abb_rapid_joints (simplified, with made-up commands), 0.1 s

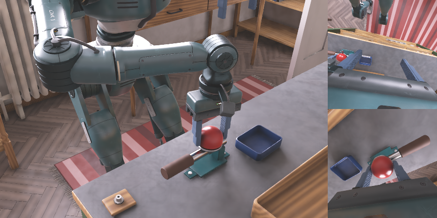R joints 77 25 -83 89 -102 91 80, 483 -80 89, 0 0 -100, -28 -96 0, 58. L joints 115 51 -86 128 -63 98 -100, 310 168 291, 0 0 -100, 0 100 0, 110. Torso joints 362. Base. Camera 896 -541 586, -65 51 -57, 62 79 0
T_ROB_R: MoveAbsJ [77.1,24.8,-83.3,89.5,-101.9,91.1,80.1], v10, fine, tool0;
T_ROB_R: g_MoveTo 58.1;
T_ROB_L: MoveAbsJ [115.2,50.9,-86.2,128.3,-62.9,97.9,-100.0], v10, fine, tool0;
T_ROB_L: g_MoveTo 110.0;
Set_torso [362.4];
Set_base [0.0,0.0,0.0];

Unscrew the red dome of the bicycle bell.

T_ROB_R: MoveAbsJ [78.4,24.6,-84.8,89.1,-100.7,90.5,52.3], v60, fine, tool0;
T_ROB_R: g_MoveTo 48.7;
T_ROB_L: MoveAbsJ [115.1,50.9,-86.2,128.3,-62.9,97.9,-100.0], v10, fine, tool0;
Set_base [0.0,-0.1,0.0];
